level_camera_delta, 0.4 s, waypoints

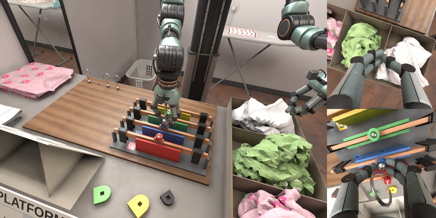R 31 433 456, 0 100 0, 88 0 -48, 19, tips 0 -18 145, 12 17 146, -12 17 146. L 460 350 444, -42 91 1, 3 1 100, 0, tips 0 6 144, 12 -3 146, -12 -3 146. Base. Camera 1397, 4 64 76, 100 -6 0

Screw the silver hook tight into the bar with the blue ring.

R500500497500395500495t500504500i500496500m500495500 L500500500501500500500t500500500i500500500m500500500 B500500500
